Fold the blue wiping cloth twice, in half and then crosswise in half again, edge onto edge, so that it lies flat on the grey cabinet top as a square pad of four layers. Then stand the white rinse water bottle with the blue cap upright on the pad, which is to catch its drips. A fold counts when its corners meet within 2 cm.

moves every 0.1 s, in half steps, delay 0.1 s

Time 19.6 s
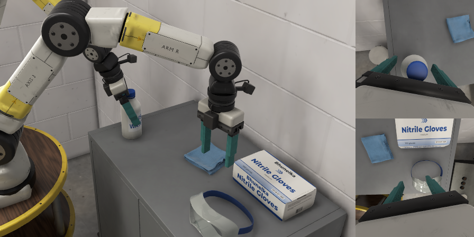C531 R529666478500600500569500428070e442580481 L468688566537593509523500403109e376567568

hold
hold
R496498504 L496498502
hold
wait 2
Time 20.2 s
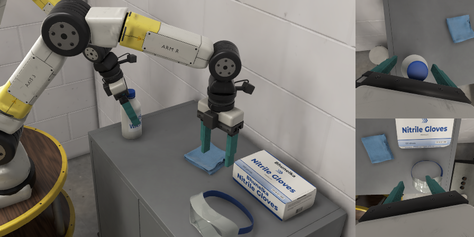C531 R529666478500600500569500428070e442580481 L467688567537593509523500403109e376567568

L496500500500500500460
L496500500500500500460
L498498502500500500460
R498498502
L498498500500500500468
hold
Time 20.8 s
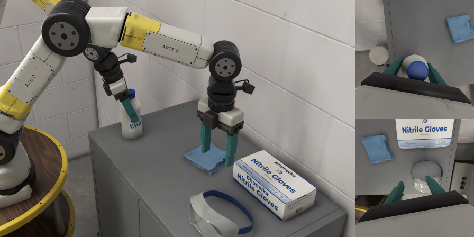C531 R529666478500600500569500428070e442580481 L467688567536593509523500403069e376567568

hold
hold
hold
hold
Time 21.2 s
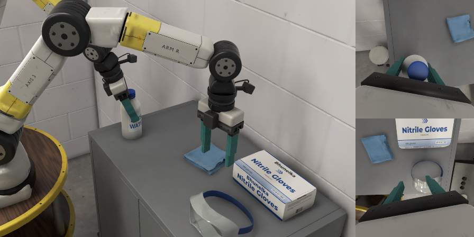C531 R529666479500600500569500428070e442580481 L467688567536593509523500403066e376567568

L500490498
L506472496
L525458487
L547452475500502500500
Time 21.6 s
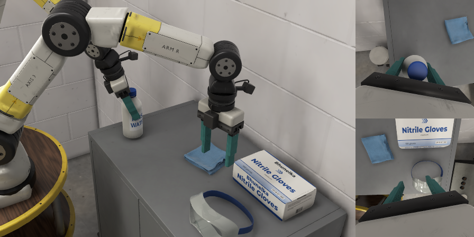C531 R529666479500600500569500428070e442580481 L469684566536593509523500403066e375567568

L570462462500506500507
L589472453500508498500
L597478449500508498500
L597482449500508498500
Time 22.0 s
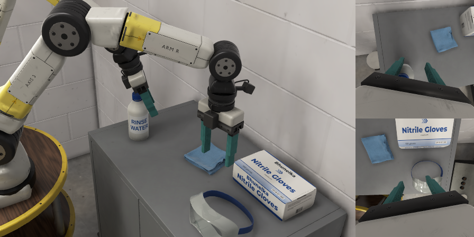C531 R529666479500600500569500428070e442580481 L487676557536593507519500402068e383570566

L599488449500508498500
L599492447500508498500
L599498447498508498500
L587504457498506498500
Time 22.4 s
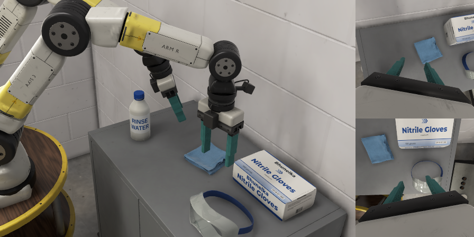C531 R529666479500600500569500428070e442580481 L509674545537593505513500401063e400580561

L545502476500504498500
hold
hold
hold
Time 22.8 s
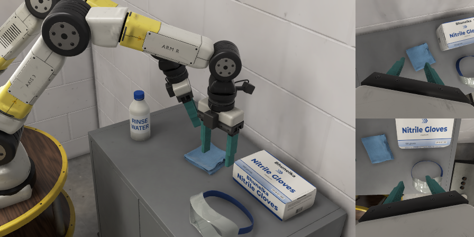C531 R529666479500600500569500428070e442580482 L518675540537593504510500400063e410588558

hold
L475482509500500500540
L449462517500498500540
L424448528500496500540
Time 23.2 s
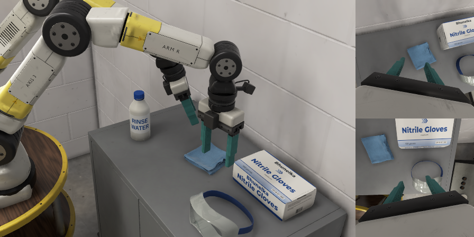C531 R529666478500600500569500428070e442580481 L515672542537593504510500401063e408586559

L408442539500494500540
L399446549500492500540
L395454552500492502520
L393466556500492502500
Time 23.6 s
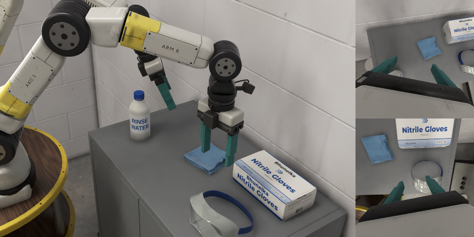C531 R529666479500600500569500428070e442580481 L495661551538592506515500401110e389573564

L395482558500494500500
L405518553500494500500
L424554540500494502500
L463582522
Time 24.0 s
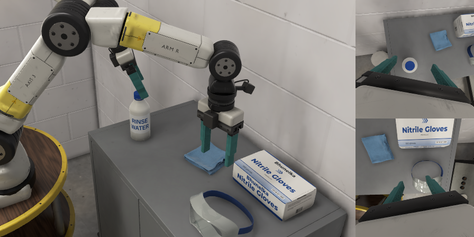C531 R529666479500600500569500428070e442580481 L474661562538592507520500402110e368565568

L498592504500498502500
L512588499
L512572499
L508554500
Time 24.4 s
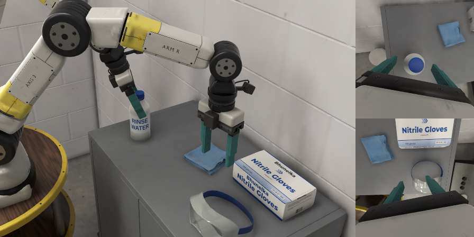C531 R529666479500600500569500428070e442580481 L473679564536593508521500402110e375567568

L506536500
L502518502
hold
L496498500
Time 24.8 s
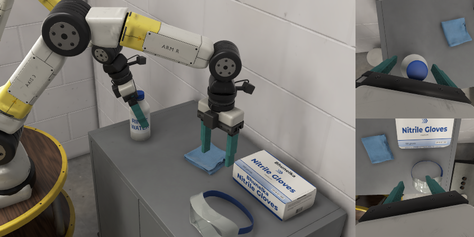C531 R529666479500600500569500428070e442580481 L475688564536593508521500402110e381569567

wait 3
L498498500500500500460
L498498500500500500460
L496498500500500500460
hold
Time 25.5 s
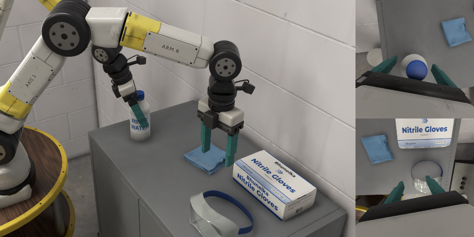C531 R529666478500600500569500428070e442580481 L475688564536593508521500402110e381569567

L498500502500500498462
L498500502
hold
hold
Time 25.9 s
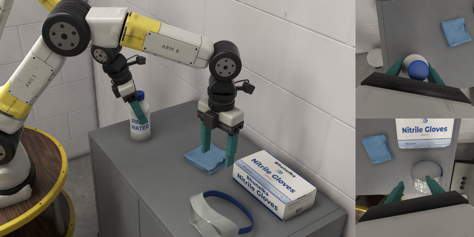C531 R529666479500600500569500428070e442580481 L475688564537593508521500402066e381569567

L500490498
L504472496
L519458489500500500504
L541452478500502500500
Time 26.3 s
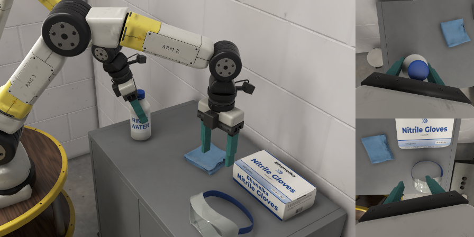C531 R529666479500600500569500428070e442580481 L475686563537593508521500402065e380569567

L562458465500504500500
L579466456500506498500
L587474453500508498500
L587480451500508498500
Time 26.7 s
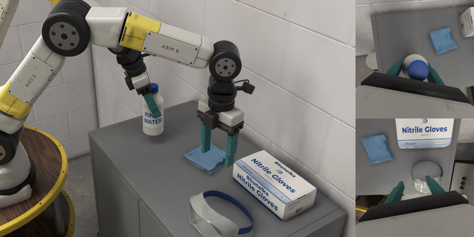C531 R529666478500600500569500428070e442580481 L489677556536593507519500402065e387572565

L587486451500508498500
L589490451500508498500
L589496453500506498500
L589504451500506498500
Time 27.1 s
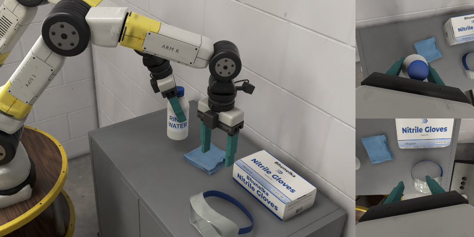C531 R529666479500600500569500428070e442580481 L509674545536593505513501401065e403582561

L581514454498506498500
L568524464
L547532475
L527538483
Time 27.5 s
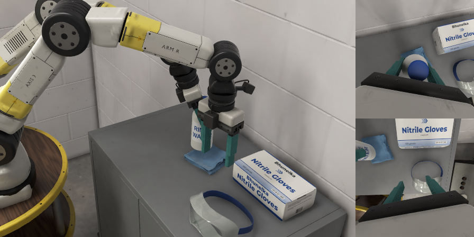C531 R529666479500600500569500428070e442580481 L528678535537593503509500400065e418597554

L512532495
L502522500
L498514500
hold
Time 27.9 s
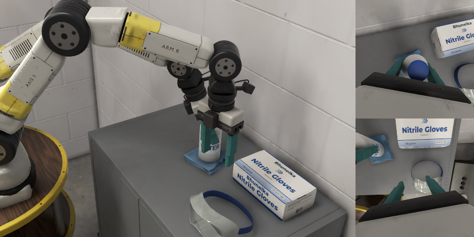C531 R529666479500600500569500428070e442580481 L532686533537593503509500400065e423603552

hold
hold
L496500502500500500534
hold
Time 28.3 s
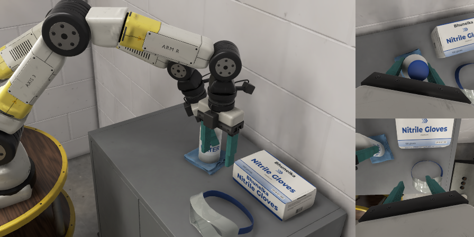C531 R529666478500600500569500428070e442580481 L532687533537593503509500400065e423603552

hold
hold
hold
hold
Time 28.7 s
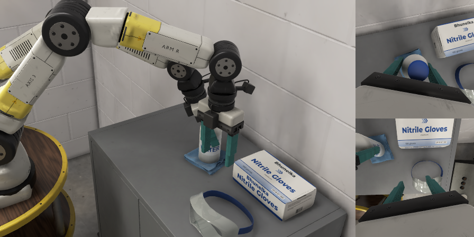C531 R529666479500600500569500428070e442580481 L532687533537593503509500400084e423603552

L494496500
L482488499
L466480498
L446472499
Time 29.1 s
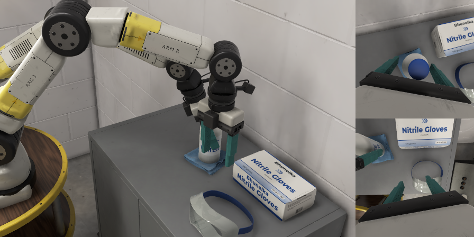C531 R529666479500600500569500428070e442580481 L531686533537593503509500400099e422602552

L432462498
L420456502
L412454503
L409454507
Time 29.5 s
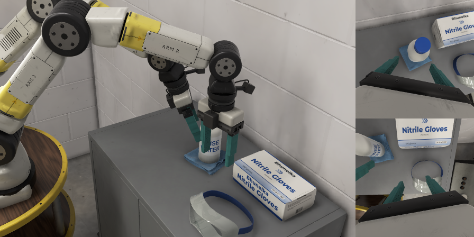C531 R529666478500600500569500428070e442580481 L517679533538593503509500400099e410588554

L411458511
L423466514
L441474513
L467486508
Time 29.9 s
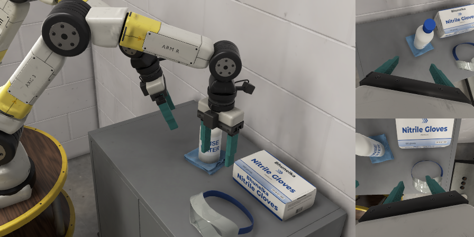C531 R529666479500600500569500428070e442580481 L498670535538592503509500400099e394575557

L488496503
hold
hold
hold
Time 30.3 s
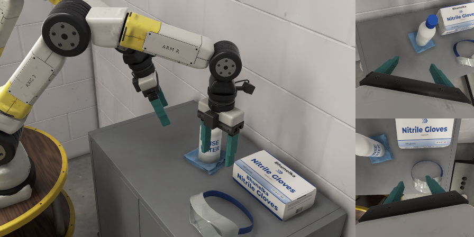C531 R529666479500600500569500428070e442580481 L495669536537593503509500400099e390573558

hold
hold
hold
hold
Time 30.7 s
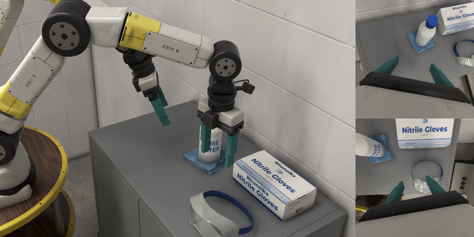C531 R529666479500600500569500428070e442580482 L495669536537593503509500400099e390573558

hold
hold
hold
hold
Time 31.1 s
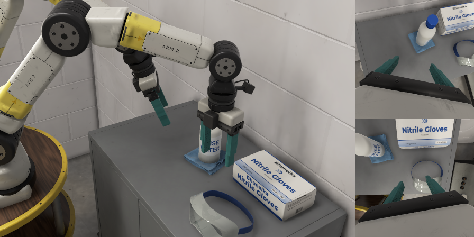C531 R529666479500600500569500428070e442580482 L495669536537593503509500400099e390573558

done
